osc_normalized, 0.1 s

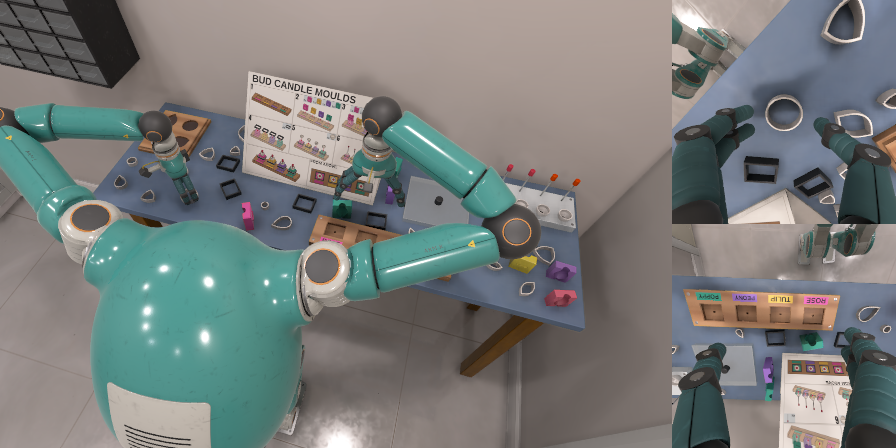R 332 -280 211, 0 0 -100, 0 100 0, 126, tips 0 -75 146, 12 74 147, -12 74 147. L 386 237 43, 2 0 -100, 75 67 1, 66, tips 0 42 146, 12 -41 146, -12 -41 147. Base. Camera -233 -288 929, 55 8 -83, 18 -98 3

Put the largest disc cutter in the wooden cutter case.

[0.000, 0.000, 0.000, 0.000, 0.000, 0.000, -1.00, 0.000, 0.000, 0.000, 0.000, 0.000, 0.000, 0.000, 0.000, 0.000, -0.001, 0.006, -0.032, 0.000, 0.000, 0.000, 0.04, 0.000, -0.033, -0.006, 0.000, 0.031, 0.000, 0.000, 0.035, 0.000, 0.000, 0.000, 0.000]
